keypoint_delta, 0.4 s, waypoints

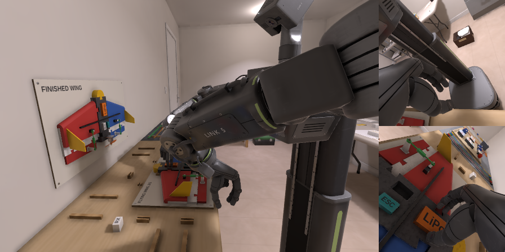R -99 370 827, -1 100 1, -8 1 -100, 43, tips 12 12 105, 20 67 106, 5 67 106, -9 35 53, -18 32 48. L 76 275 384, 0 100 0, -90 0 -44, 22, tips 13 -22 104, 20 -56 105, 6 -56 105, -8 -34 55, -18 -33 50. Base. Camera 426, -1 23 97, 100 3 0

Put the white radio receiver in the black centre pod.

R486476464509500494492500506t500500500i500500500m500500500r500500502l500500501 L488499491503501488497501513t500500500i500499500r500500500l500500500 B500500500
